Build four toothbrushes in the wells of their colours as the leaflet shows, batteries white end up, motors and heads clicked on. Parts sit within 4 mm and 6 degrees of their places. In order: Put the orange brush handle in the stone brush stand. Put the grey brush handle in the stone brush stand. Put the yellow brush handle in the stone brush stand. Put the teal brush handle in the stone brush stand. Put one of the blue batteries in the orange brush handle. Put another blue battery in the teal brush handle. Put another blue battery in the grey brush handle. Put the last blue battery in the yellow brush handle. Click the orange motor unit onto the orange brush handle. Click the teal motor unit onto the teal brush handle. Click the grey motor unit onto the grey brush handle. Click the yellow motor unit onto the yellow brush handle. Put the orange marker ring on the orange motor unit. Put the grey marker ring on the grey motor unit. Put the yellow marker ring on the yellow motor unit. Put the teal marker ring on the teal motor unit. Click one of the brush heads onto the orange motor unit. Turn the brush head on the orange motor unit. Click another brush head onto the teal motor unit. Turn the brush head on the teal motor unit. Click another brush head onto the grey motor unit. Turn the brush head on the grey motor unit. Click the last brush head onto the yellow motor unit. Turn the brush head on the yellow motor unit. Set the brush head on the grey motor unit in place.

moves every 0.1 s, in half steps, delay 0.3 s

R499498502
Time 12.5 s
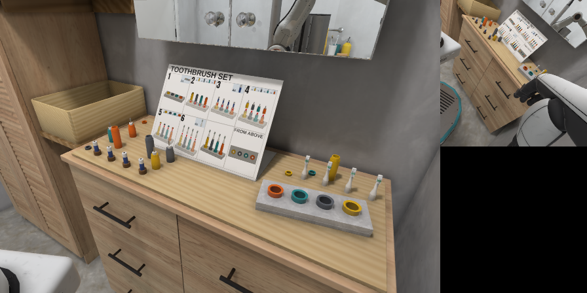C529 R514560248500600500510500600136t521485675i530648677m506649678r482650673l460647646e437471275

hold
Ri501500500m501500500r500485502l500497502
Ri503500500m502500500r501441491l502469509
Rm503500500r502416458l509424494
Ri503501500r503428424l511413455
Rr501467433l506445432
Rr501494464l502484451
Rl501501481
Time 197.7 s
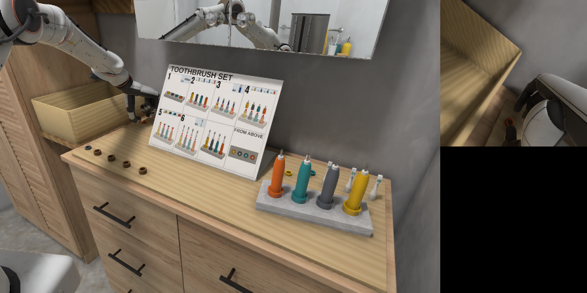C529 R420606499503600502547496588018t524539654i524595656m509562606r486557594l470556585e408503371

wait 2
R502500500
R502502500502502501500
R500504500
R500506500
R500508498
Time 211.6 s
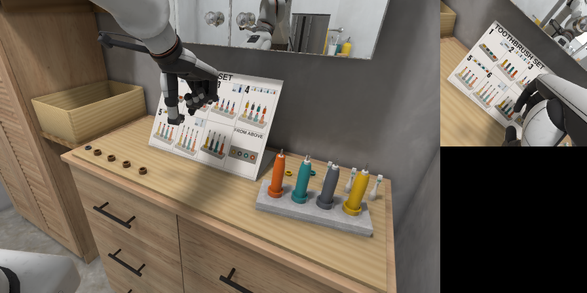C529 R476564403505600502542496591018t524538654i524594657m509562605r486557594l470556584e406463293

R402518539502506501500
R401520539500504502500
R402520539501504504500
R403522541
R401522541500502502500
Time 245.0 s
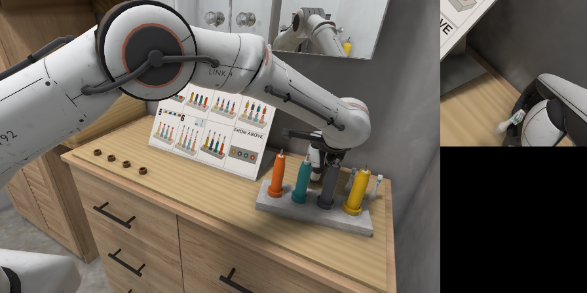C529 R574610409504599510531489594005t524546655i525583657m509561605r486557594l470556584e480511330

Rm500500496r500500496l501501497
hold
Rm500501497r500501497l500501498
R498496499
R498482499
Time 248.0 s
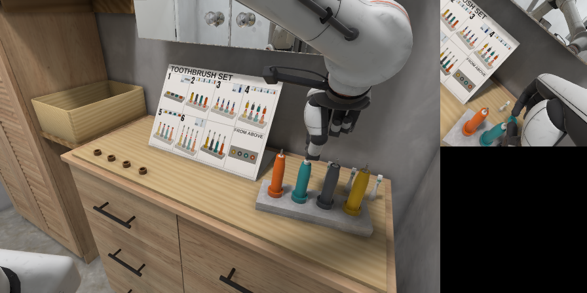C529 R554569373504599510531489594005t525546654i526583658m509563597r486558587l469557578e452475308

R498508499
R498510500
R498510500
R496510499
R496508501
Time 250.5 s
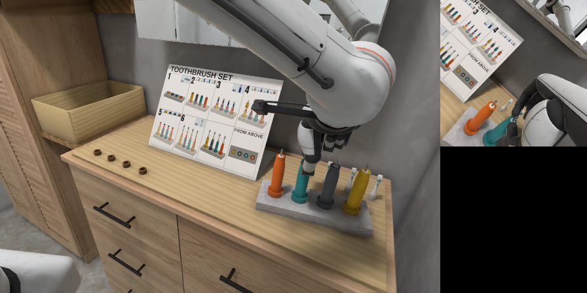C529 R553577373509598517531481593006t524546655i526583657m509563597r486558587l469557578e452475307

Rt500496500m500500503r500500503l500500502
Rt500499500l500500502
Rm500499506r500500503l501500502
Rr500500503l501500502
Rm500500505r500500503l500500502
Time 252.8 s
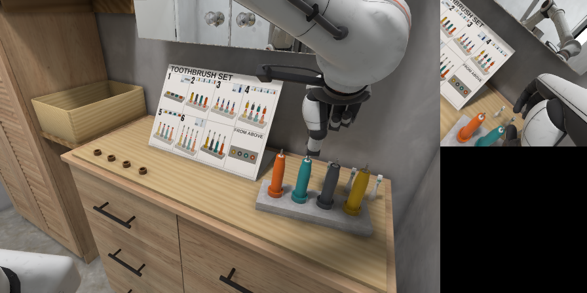C529 R553564373509598517531481593015t524541655i525592657m509562605r486557594l470556584e448473306

Rt498463504i509530502m500575542
Rt497482498i508510500m503557513
Rt497493498i505505499m503524500
Ri502503499
hold
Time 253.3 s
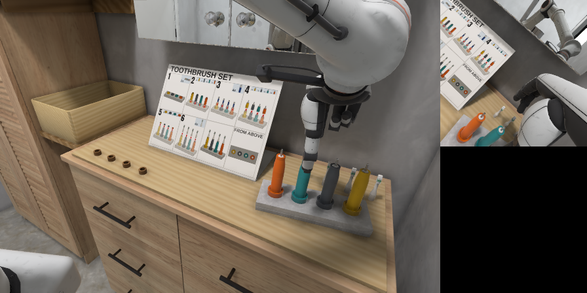C529 R553564373509598517531481593130t523488676i530645678m506633679r486557594l470556584e448473306

hold
hold
hold
hold
hold
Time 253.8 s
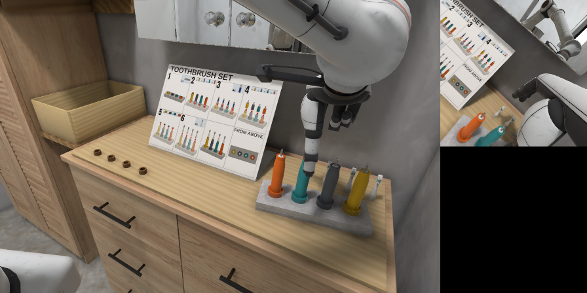C529 R553564373509598517531481593136t521484675i533645678m509649678r486557594l470556584e448473306

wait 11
R512490499500502500500t500510502i500498500m500496500
R531482499498508500500t500515502i500492500m500490500
R559484498497516503500t500516501i500492499m500488500
R580492499495524505500t500511500m500488500
R588498499495530505500t500509500i501494499m500488500
R579500501495534503500t500511500i500489500m500488500
R563500505496534501500t500511500i500487500m500488500
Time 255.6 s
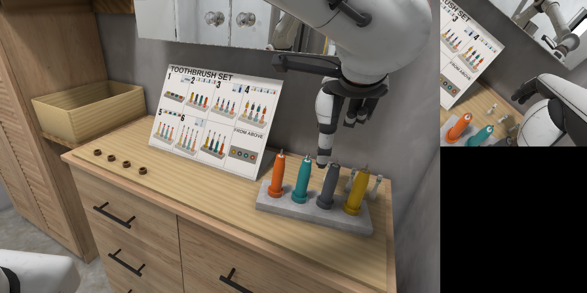C529 R563561373508599515539483591115t522500677i533635679m509638678r486557594l470556584e452475307

R554498509496534499500t500510500i500488500m500488500
R547500515496536499500t500509500i500488500m500488500
R543504524496536501500t500508500i500488500m500488500
R541510531496536501500t500508500i500488500m500488500
R543518533494536501500t500509500i500488500m500488500
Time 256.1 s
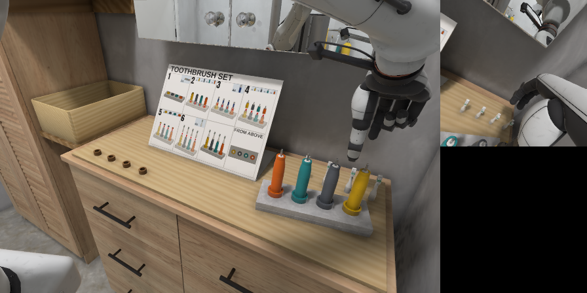C529 R582562373506599508566490575083t521515677i534620678m509619678r486557594l470556584e462482311

R554532526494534501500t500509500i500489500m500489500
R564546517494532501500t500510500i500495500m500495500
R560560508495526503500t500503500i500496500m500497500
R547566505495520503500t500504500
R527558500496512501500t500504499i500496500m500496499r500500499
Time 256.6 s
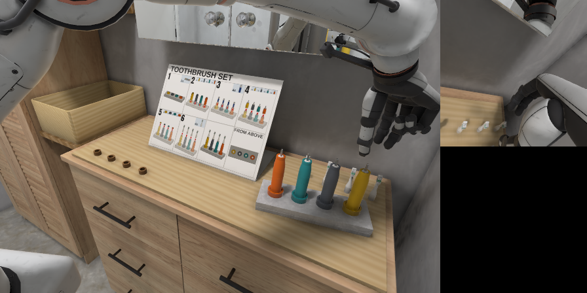C529 R595568380503600503587496550051t521529677i533601678m509601678r486557594l470556584e470492320

R510538500498508499500t500502500i501500500m500499500r499500500
R501514498i500501500
R498504499t500499500
hold
Rr501500500
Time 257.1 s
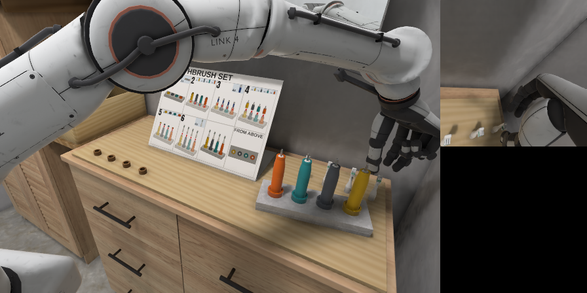C529 R604582381499600499593501537042t521534677i534598678m508598678r486557594l470556584e480507326

R498500499t500503500i500497500m500497500
R498508500501500498500t500505500i500495500m500495500
R497518503503502497500i500495500m500495500
R496532501t500504500i500495500m500495500
R498542500t500504500i500495500m500495500
R498546499t500504500i500495500m500495500
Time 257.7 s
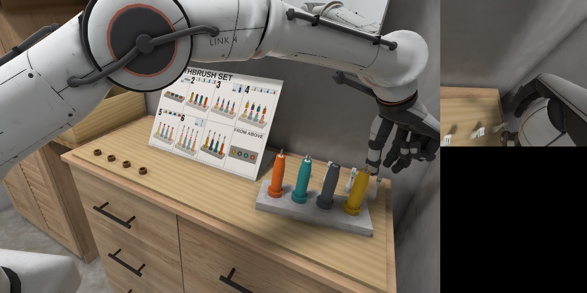C529 R604584381501600500593499537037t522537677i533596678m508595678r486557594l470556584e479507326

R498544499t500504500i500495500m500495500
R498544499t500504500i500495500m501495500
R498544499t500504500i500495500m501495500
R498526499t499504500i500495500m500495500
Rt499504500i500494500m500494500
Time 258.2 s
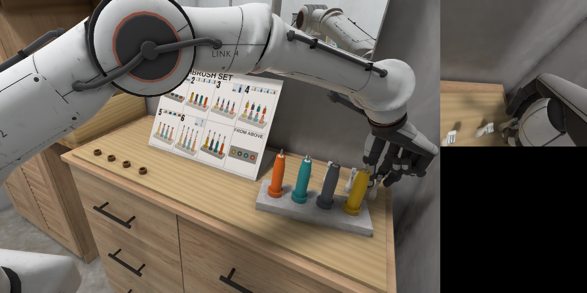C529 R604594381501600500593499536025t522542677i533589678m508588678r486557594l470556584e480509326

Rt500504500i500494500m500494500
R498498499t500505500i500494500m500494500
Rt500505500i500494500m500494500
Rt500505500i500494500m500500499
Rt500505500
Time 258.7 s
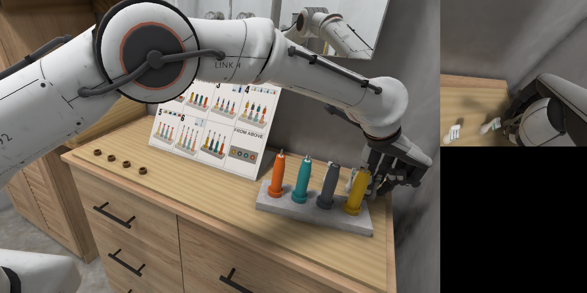C529 R604600381501600500593499536010t521548677i534581678m509580678r486557594l470556584e481510327

Rt500501499i500498499m500497498
Rt500503499i499497499m499493499r499500498l500500499
Rt501504498m499492498r500500496l501500496
Rt501506499i499497499m499494498r500500496
Rt501506498r500500496l501501496
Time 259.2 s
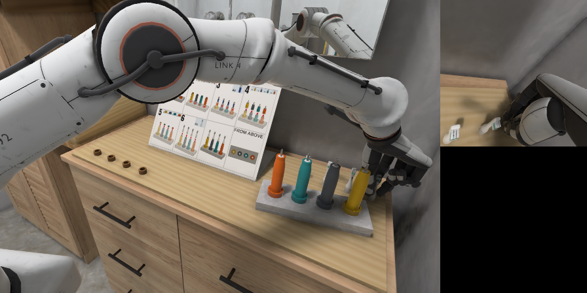C529 R604601381502600500593498536002t521554677i534574678m509579678r486557594l470556584e481511327

Rt500507498i499496498m500494497r500500496l501501496
Rt500506498r500500496
R498496499r500501496l500501497
R496488499i499497499r500501496l500501497
R496478501
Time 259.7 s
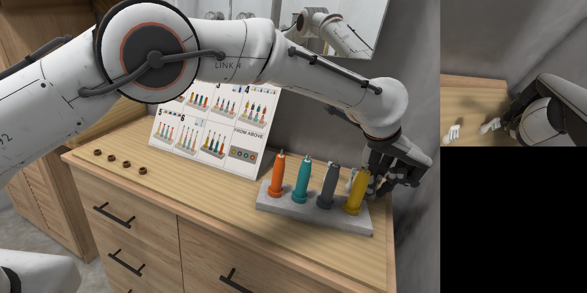C529 R604601381502600500593498536000t522555676i534574678m509577679r486557588l470557579e481511327

R496462501r499501496l500501497
R496450499500498500500
R494436500500486500500
R489428499502474500500m500495498r500502499l500501499
R481426497502468500500
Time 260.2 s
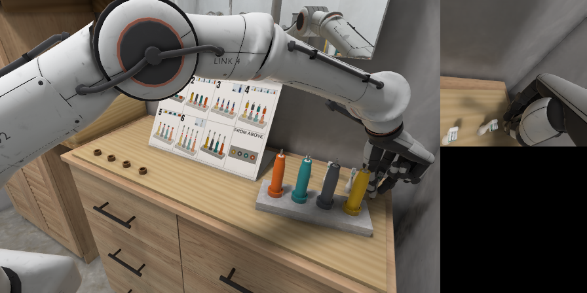C529 R604597381502600500593498536000t522555676i533573678m509577679r486557583l470558574e481509326

R468434496502466500500
R456442499502464500500r499502499
R448450497502464500500
R439462497502464501500
R435470498504464501500
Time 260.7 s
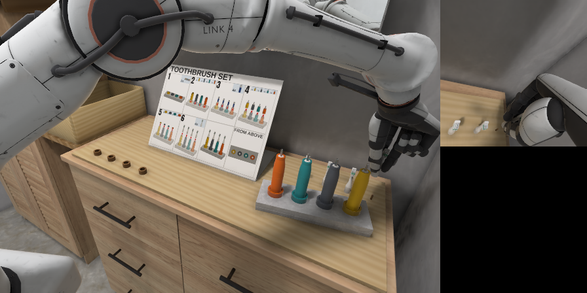C529 R600580381503600501583497556000t522554676i533573678m509576679r486559580l469559573e477502322

R432474499504464501500
R429478497502464501500
R431480497502462501500
R433480496502462501500
R435480496500464502500
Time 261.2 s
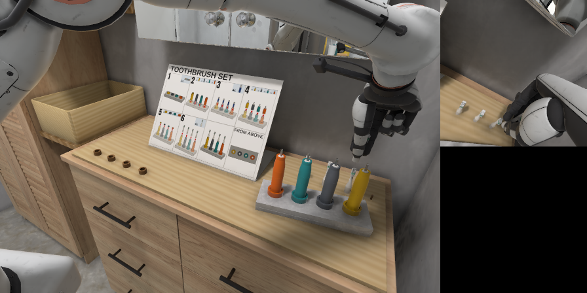C529 R584570381504600504560495580000t522554676i533573678m509576679r485561580l469560572e470491317

R439482495500464502500
R445484493500464502500
R448482490502462501500
R451480492503462503500
R452480491501464504500
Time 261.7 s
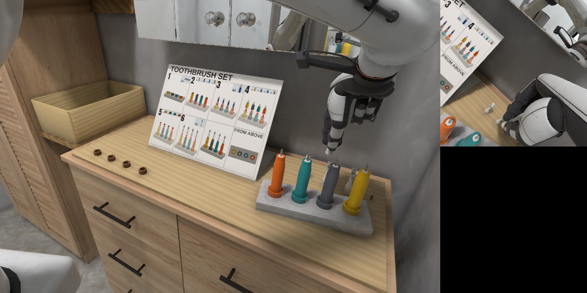C529 R567565381504600506529493595000t522554676i533573678m509576679r485561580l469560572e463484314

R454478491500464502500
R455476493500464502500
R455476493500464502500
R452476491499464502500
R448484490499464502500
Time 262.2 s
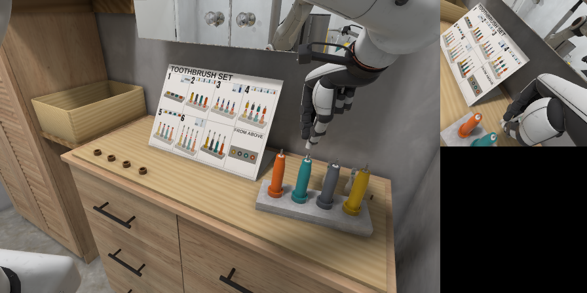C529 R553560379502600508492492599000t522554676i533573678m509576679r485561580l469560572e462483312

R444494491500464502500
R459512494500472502500
R479522497499482502500
R491520498499490502500
hold
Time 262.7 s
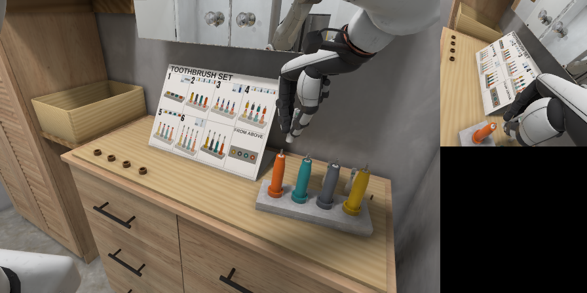C529 R541556377500600509463491593000t522554676i533573678m509576679r485561580l469560572e460482313

hold
hold
R498500500
R498500500497500497500
R499498502496500493500
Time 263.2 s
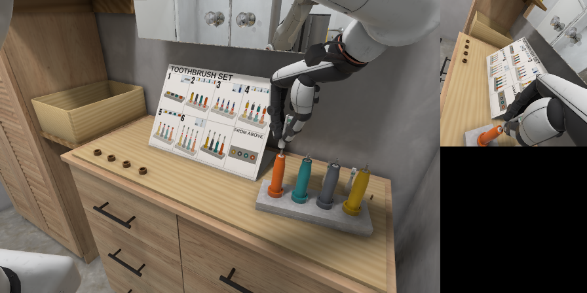C529 R538560377499600509455491589000t522554676i533573678m509576679r485561580l469560572e462483313

R499500502496500493500
R498506499
R498510499
R498510499
R498508499
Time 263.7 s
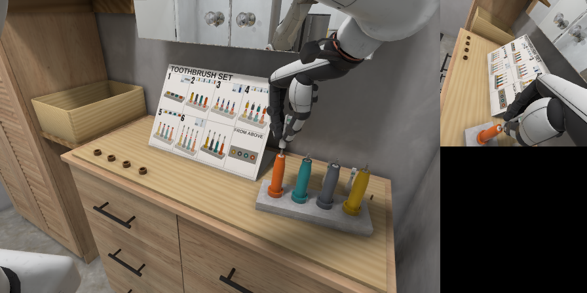C529 R539560377502600506455495589000t522554676i533573678m509576679r485561580l469560572e460482314

R498508499
R498508499
R498510499
R498512499
R498498499
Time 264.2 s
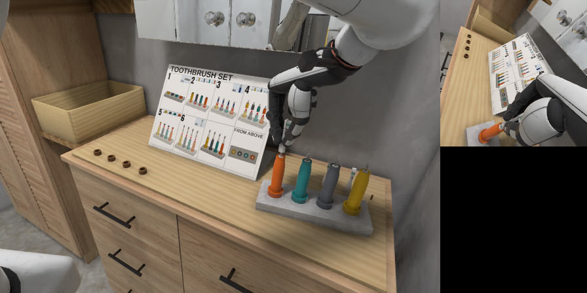C529 R539563377502600506455495589000t522555676i533573678m509576679r485561580l469560572e461482314

hold
hold
hold
hold
hold
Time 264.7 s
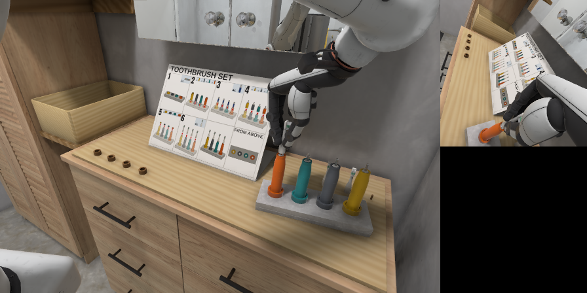C529 R539563377502600506455495589000t522554676i533573678m509576679r485561580l469560572e461482314

Rt501508498m499494497
R498502500
R498506500t501509497i499496498m499493497
R498510499i499495498
R498510499t500506498i499497499m500495498
R498514499t500507498i499497499
R498516499t500508498i499496499m500495498
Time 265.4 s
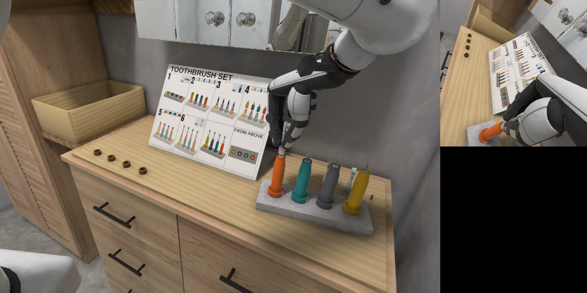C529 R539564377502600506455495589000t522555676i533573678m509576679r485561580l469560572e461482314

R498518499500500500500t500509497m500494497
R498522499
R498526499
R500522498
R497528497
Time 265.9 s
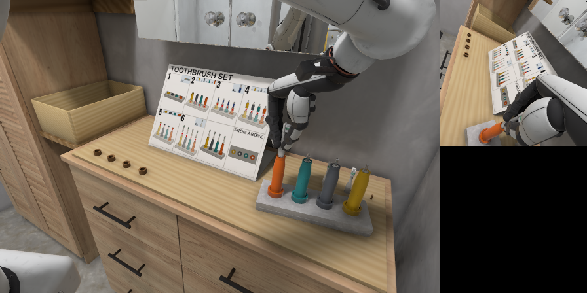C529 R539566377502600507455495589000t522555676i534573678m509576679r485561580l469560572e461482314

R497532497
R498536499
R500500500500500500500
R500500498498500500500
hold
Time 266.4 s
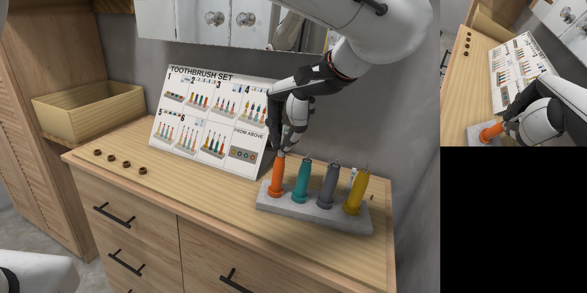C529 R539567377503600508455494589000t522555676i534573678m509576678r485561580l469560572e461482314

hold
hold
hold
R498498500
hold
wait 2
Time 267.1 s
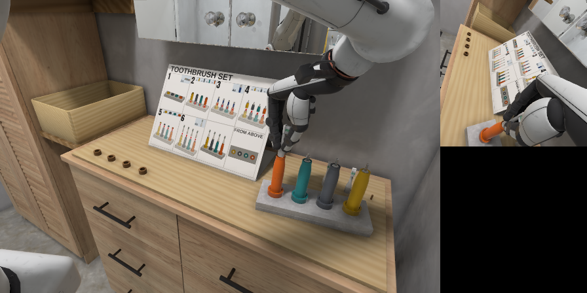C529 R539566377503600507456494589000t522555676i534573678m509576678r485561580l469560572e461482314

Rt500507498
Rt500503499i499498499m500498499
Rt500499500i500501500m500501500
Rt500499500
Rt500498500i500502500m500502500
Rt500498500i500502500m500503500
Rt500495500i500505500m500506500r501500501l500500501
Rt500491500i501516500m500512499r501498506l499500504
Rt499493500i501516499m500512499r501498505l500497507
Rt499497501i499513499m500509499r500498509l501495506
